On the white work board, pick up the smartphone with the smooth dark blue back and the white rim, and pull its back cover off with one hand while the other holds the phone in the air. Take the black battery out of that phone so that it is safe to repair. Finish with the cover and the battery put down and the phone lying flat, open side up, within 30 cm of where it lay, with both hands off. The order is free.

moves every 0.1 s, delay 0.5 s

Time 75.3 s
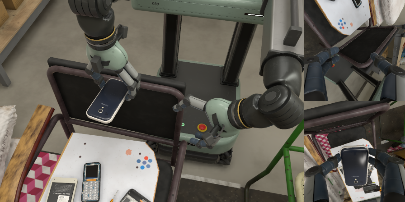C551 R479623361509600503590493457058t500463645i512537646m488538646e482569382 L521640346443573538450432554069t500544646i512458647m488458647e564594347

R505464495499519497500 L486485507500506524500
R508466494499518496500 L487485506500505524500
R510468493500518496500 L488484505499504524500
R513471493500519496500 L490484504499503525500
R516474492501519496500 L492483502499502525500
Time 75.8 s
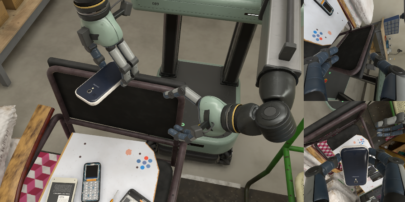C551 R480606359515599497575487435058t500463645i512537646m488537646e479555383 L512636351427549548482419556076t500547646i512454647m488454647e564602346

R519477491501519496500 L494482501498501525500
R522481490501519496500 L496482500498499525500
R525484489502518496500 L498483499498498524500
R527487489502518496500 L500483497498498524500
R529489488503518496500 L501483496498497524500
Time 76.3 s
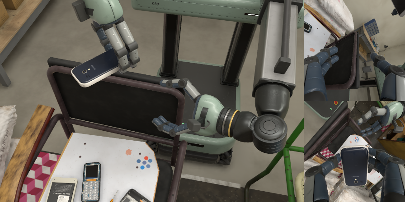C551 R483593356518598492553483417058t500463645i512537646m488537646e480544383 L507629354418522553515419557076t500547646i512454647m488454647e564610345

R532492487503518495500 L503483495498496525500
R534494487504518495500 L505484495498495525500
R535496487504518495500 L507485494497494524500
R536497487504518495500 L508485492497493524500
R536497486504519495500 L510486491497492523500
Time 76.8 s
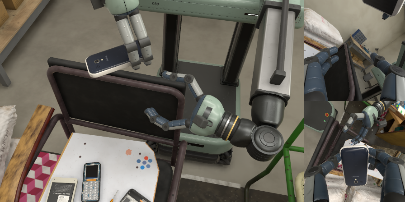C551 R493586351521597489528483405058t500463645i512537646m488537646e486538380 L505621353414494551541431560076t500547646i512454647m488454647e564619345

R536497486504519495500 L511487491498492523500
R536496486504519495500 L513488491498491522500
R536496486504518495500 L515489490498490522500
R535496487504517496500 L517490489498489522500
R533497488503516496500 L518491488498488522500
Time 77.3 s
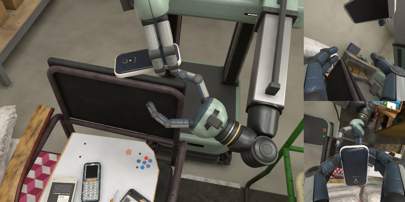C551 R507584345525596489501488401058t500463645i512537646m488537646e495536375 L508614350418466545557451566076t500547646i512454647m488454647e565627346

R527497490503514497500 L519493488498487522500
R520498493502510497500 L521493488499486521500
R512498496501506498500 L522495488499486521500
L522496488500485520500
L521495488500485520500
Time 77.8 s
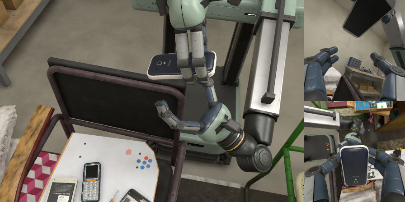C551 R522583339528595487474495404058t500463645i512537646m488537646e506536370 L514609345427442536559472576076t500547646i512454647m488454647e565635346

R500498500 L517493490501486521500
L510487494502488522500
L500483498504491522500
L492479503506495520500
L486479505506498518500
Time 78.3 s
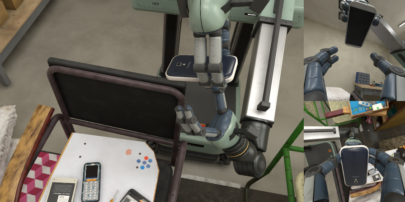C551 R529583337529595486463498407058t500463645i512537646m488537646e512536368 L523606340442422523548490587076t500547646i512454647m488454647e565643348

L488484505504499512500
L493491503
hold
hold
hold
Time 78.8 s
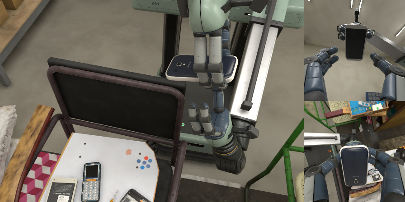C551 R529583337530594486463498407058t500463645i512537646m488537646e512535368 L525600338465407512537498593076t500547646i512454647m488454647e557647351

hold
hold
L500498501
hold
hold
L500498500
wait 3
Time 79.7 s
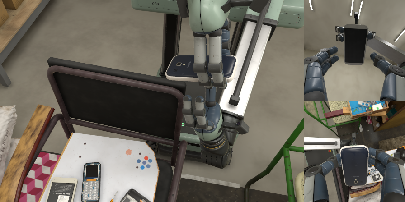C551 R529583337530594486463498407058t500463645i512537646m488537646e512535368 L523597339472404509536498593076t500547646i512454647m488454647e549646354

L498494502
L495489503
L493484503
L493483503
L495485502
L497488502
hold
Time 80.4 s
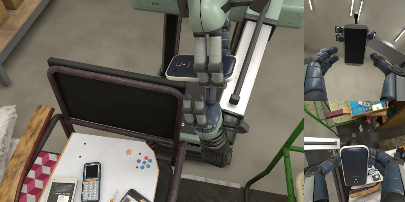C551 R529583337530594486463498407058t500463645i512537646m488537646e512535368 L523596339472404509536498593076t500547646i512454647m488454647e549645354

L499496501
hold
Lt500496500i500505500m500505500
hold
Lt500496500
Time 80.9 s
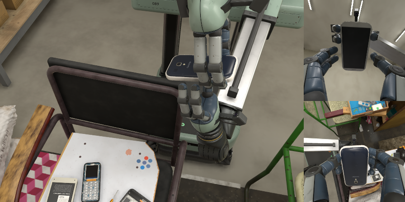C551 R529583337530594486463498407058t500463645i512537646m488537646e512535368 L520590340472404509536498593076t500547646i512454647m488454647e547640355

Lt500496500i500505500m500505500
Lt500496500i500505500m500505500
Lt500496500i500505500m500505500
Lt500495500i500505500m500505500
Lt500496499i500503499m500503499
Lt500485497i500511498m500511498
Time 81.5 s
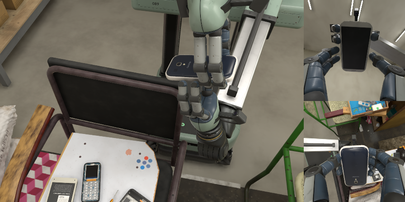C551 R529583337530594486463498407058t500463645i512537646m488537646e512535368 L520590340472404509536498593068t500543646i512458647m488458647e547639356

Lt500475493i500519496m500519496
Lt500472493i500522496m500521496
Lt500471492i500523495m500523495
hold
hold
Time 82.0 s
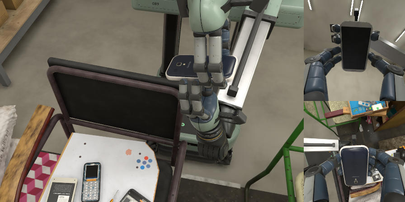C551 R529583337530594486463498407058t500463645i512537646m488537646e512535368 L520590340472404509536498593061t500540646i512462647m488462647e547639356

Rt500514497i500488498m500488498
Rt500499500i500499500m500499500
Rt500498500i500502500m500502500
Rt500496500i500504500m500504500
Rt500497500i500504500m500504500
hold
Rt500498500
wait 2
R499499501
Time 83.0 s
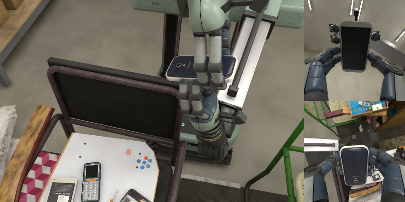C551 R529583337530595486463498407064t500459645i512540646m488540646e512535368 L520590340472404509536498593058t500538645i512463646m488463646e547639356

R498498501500500501500
R497497502
R497497502
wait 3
R500500499
R501501499t500506500i500494500m500494500
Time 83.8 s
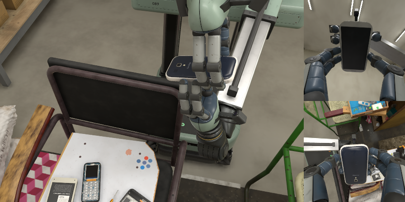C551 R528583337529595486463498407069t500457645i512542646m488542647e512535368 L520590340472404509536498593058t500538645i512463646m488463646e547639356

Rt500503500i500498500m500498500
Rt500512499i500491499m500491499
R500499500t500505500i500495500m500495500
Rt500499500m500495500
Rt500509499i500493500m500493500
Rt500521496i500486498m500486498
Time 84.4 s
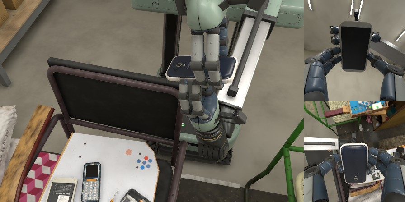C551 R528582337529595486463498407067t500458645i512542646m488542647e512535368 L520590340472404509536498593058t500538645i512463646m488463646e547639356

Rt500530492i500480496m500480496
Ri500480496
Rt500529491i500478495m500478495
Rt500529492
hold
hold
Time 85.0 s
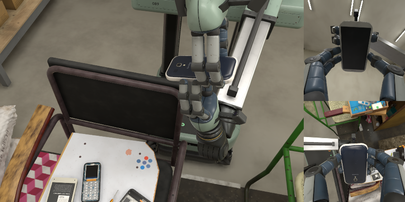C551 R528583337529595486463498407057t500463645i512537646m488537647e512535368 L520590340472404509536498593058t500538645i512463646m488463646e547639356

hold
hold
R500498500
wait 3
R500498500
R499497501
hold
R499497501
hold
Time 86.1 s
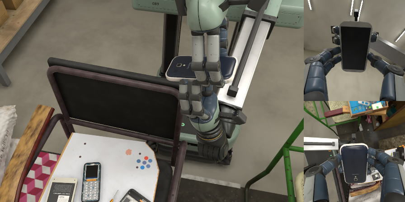C551 R528582337529595486463498407056t500464645i512537646m488537646e512535368 L520590340472404509536498593058t500538645i512463646m488463646e547639356

R500498500
hold
hold
Lt500486497i500512498m500512498
Lt500501500i500501500m500501500
